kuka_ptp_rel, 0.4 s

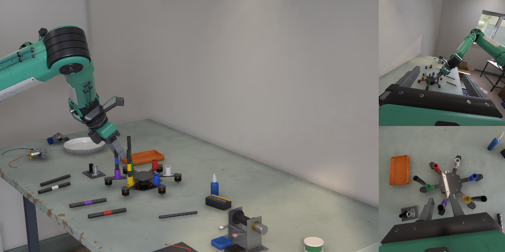R joints -50 131 32 124 -118 49 89, 573 -306 112, 50 -6 -87, -13 -99 0, 41. L joints 51 27 -29 108 -74 58 -32, 565 18 350, 4 -100 -7, -100 -4 1, 110. Torso joints 578. Camera -431 -1907 731, 60 75 -28, 77 -63 -3

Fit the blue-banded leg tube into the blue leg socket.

R: PTP_REL {A1 -0.57, A2 0.14, A3 0.04, A4 -0.10, A5 -0.61, A6 -0.11, A7 0.50}
R: GRIP(24.1)
